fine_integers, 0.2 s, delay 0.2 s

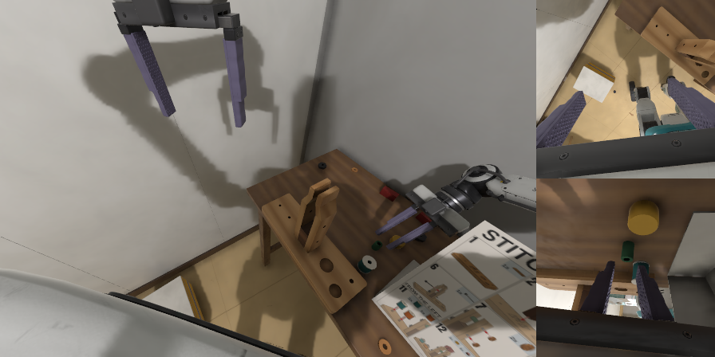R 459 -245 58, -39 59 -71, -83 -55 0, 34. L 407 209 406, 0 0 -100, 0 -100 0, 128. Base. Head 15 47. Camera 147 21 560, 66 18 -73, 26 -97 0
45897,-24549,5797,-23038,12366,9535,3377,40728,20916,40606,31409,18,4,12800,0,0,0,2635,8198

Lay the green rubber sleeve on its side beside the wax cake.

45881,-24524,4430,-23061,12365,9511,3377,40751,20926,40594,31411,15,1,12800,0,-1,0,2618,8197
